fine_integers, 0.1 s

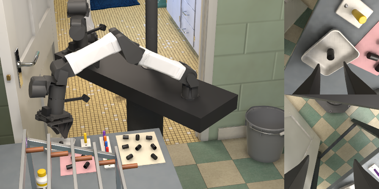R 260 -49 202, 2 5 -100, -5 100 5, 75. L 533 92 62, 26 2 -96, -3 100 1, 40. Camera 1362 1291 1006, -63 -61 -48, -69 73 -1
25981,-4872,20162,-742,31199,720,7500,53261,9211,6209,-425,28747,218,3965

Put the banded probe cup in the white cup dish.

25970,-4878,20166,-736,31197,721,7500,52013,9749,9992,-442,28494,49,7424
